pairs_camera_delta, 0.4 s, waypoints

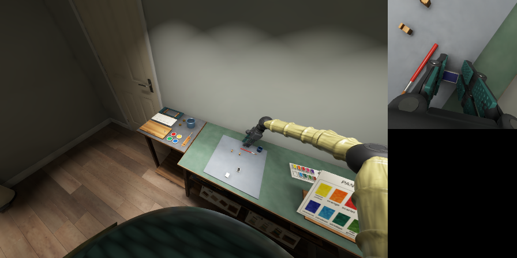R 415 111 1023, -28 66 70, 18 -68 71, 29. Camera 825, 0 -72 -69

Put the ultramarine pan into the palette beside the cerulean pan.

position x=+0 y=-3 z=-3 rotation rx=+0.0 ry=+0.1 rz=+0.1 grip=-6
